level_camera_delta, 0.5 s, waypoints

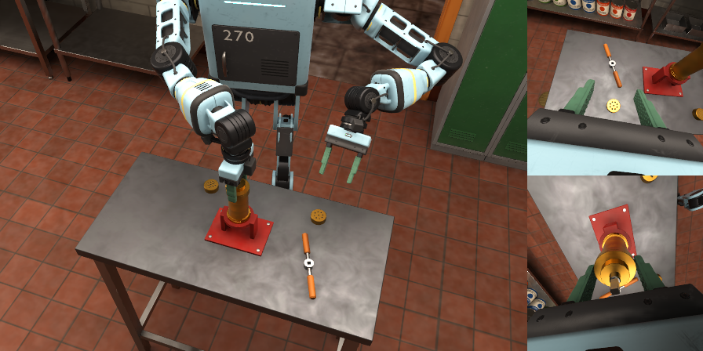R -55 937 771, 0 100 0, 34 0 94, 62. L 204 943 823, -31 67 -68, -91 -1 41, 66. Base. Camera 1140, 1 76 65, 100 -1 0

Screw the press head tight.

R500501500500463500511 L500500500 B500499500
